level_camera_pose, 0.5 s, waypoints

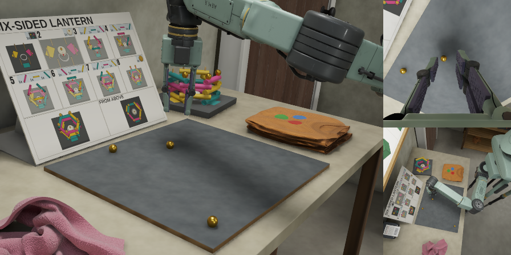R -6 309 1029, 0 100 0, 100 0 5, 32. Base. Camera 415, 3 33 94, 100 -8 0
R499577507500600500600500505032 B500500500

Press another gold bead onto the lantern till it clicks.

R496589501500600500600500506032
